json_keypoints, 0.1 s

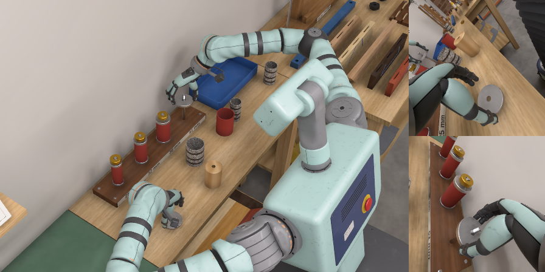R 620 -197 110, -2 2 -100, 70 71 1, 54, tips 12 6 105, 18 71 106, 3 72 105. L 419 131 36, 1 -1 -100, -13 99 -1, 69, tips 12 1 104, 18 -80 106, 3 -80 106. Base. Camera -168 884 1350, 38 -58 -72, -82 -57 3
{"right": {"points": [621.7, -200.1, 230.2, 593.7, -223.3, 110.1, 645.4, -171.0, 110.4], "thumb": [11.7, 5.6, 104.8], "index": [17.9, 71.4, 105.6], "middle": [3.2, 72.1, 105.3]}, "left": {"points": [417.6, 132.9, 155.7, 412.6, 175.5, 35.2, 424.4, 87.5, 36.3], "thumb": [12.4, 1.3, 104.3], "index": [17.6, -80.4, 105.6], "middle": [3.3, -79.7, 105.6]}, "base": [0.0, 0.0, 0.000]}

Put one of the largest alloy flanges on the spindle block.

{"right": {"points": [633.6, -212.9, 213.1, 600.0, -218.6, 94.4, 641.2, -177.0, 95.2], "thumb": [13.0, 16.1, 104.5], "index": [17.5, 64.7, 105.5], "middle": [3.4, 69.3, 105.0]}, "left": {"points": [417.6, 132.5, 155.7, 412.6, 175.2, 35.2, 424.4, 87.2, 36.2], "thumb": [12.5, 1.4, 104.3], "index": [17.3, -80.4, 105.5], "middle": [3.3, -79.9, 105.6]}}
